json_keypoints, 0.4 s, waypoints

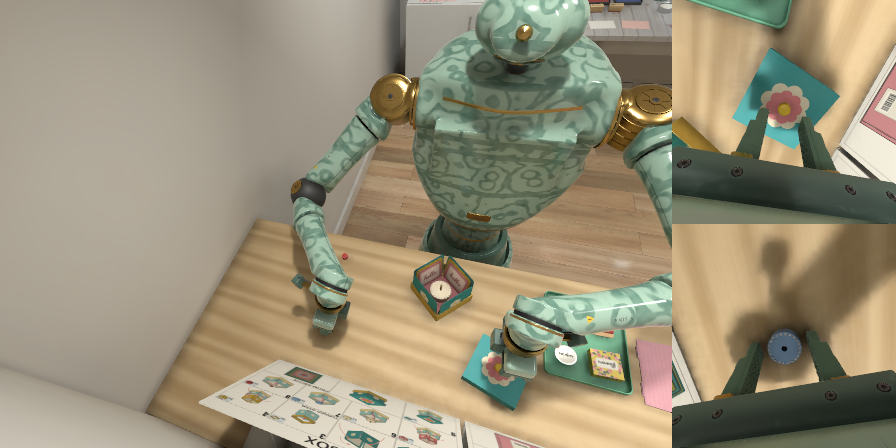R 517 -309 16, 2 -20 -98, -100 -4 -1, 52. L 519 91 77, 1 0 -100, 100 4 1, 36. Base. Camera 804 -59 859, -54 -31 -78, -33 93 -14
{"right": {"points": [515.1, -285.7, 133.8, 552.9, -307.7, 16.4, 481.0, -310.7, 15.8]}, "left": {"points": [517.5, 91.7, 197.4, 546.5, 92.6, 77.6, 490.5, 90.2, 77.1]}, "base": [0.0, 0.0, 0.000]}

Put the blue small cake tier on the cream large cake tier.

{"right": {"points": [514.6, -285.5, 134.1, 541.5, -308.1, 16.7, 491.6, -310.2, 16.3]}, "base": [-0.1, 0.0, 0.000]}
